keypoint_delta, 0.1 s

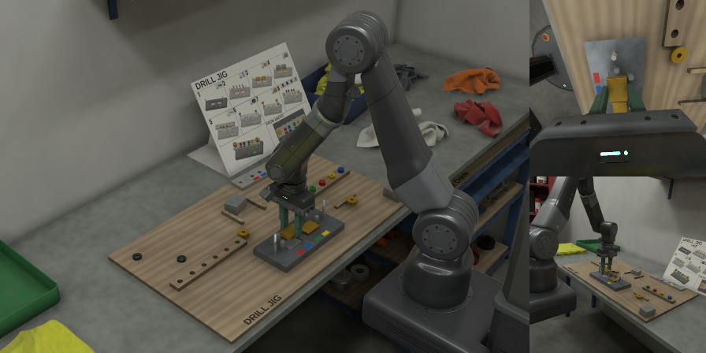R 66 1084 1410, 0 100 0, -75 0 66, 34. Base. Camera 1163, 0 55 84, 100 0 0

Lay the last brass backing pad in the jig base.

R499507499495499509510499496 B500500500
